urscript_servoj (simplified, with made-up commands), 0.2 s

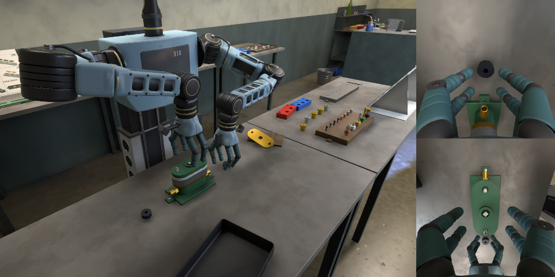R joints 108 40 -110 132 -86 75 91, 323 -97 133, 0 0 -100, -100 2 0, 70, tips 18 -43 131, 19 43 131, -19 43 131, -19 -43 131. L joints 62 38 -88 124 -116 84 85, 329 55 32, 0 -11 -99, 100 -1 0, 39, tips 19 28 131, 19 -27 131, -19 -27 131, -19 27 131. Torso joints 735. Base. Camera 834 -503 554, -63 60 -49, 70 72 -2
right: servoj([1.8785, 0.6953, -1.9207, 2.3107, -1.4963, 1.3038, 1.5863])
right: rq_move(95)
right: set_thumb([0.018, -0.043, 0.131])
right: set_index([0.019, 0.043, 0.131])
right: set_middle([-0.019, 0.043, 0.131])
right: set_ring([-0.019, -0.043, 0.131])
left: servoj([1.0886, 0.6581, -1.5321, 2.1634, -2.0274, 1.4580, 1.4832])
left: rq_move(166)
left: set_thumb([0.019, 0.028, 0.131])
left: set_index([0.019, -0.027, 0.131])
left: set_middle([-0.019, -0.027, 0.131])
left: set_ring([-0.019, 0.027, 0.131])
set_torso([0.735])
set_base([0.000, 0.000, 0.0000])

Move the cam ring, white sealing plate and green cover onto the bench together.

right: set_thumb([0.018, -0.044, 0.131])
left: servoj([1.1276, 0.6596, -1.4870, 2.2004, -1.9635, 1.5091, 1.5008])
left: set_index([0.019, -0.028, 0.131])
left: set_ring([-0.019, 0.026, 0.131])
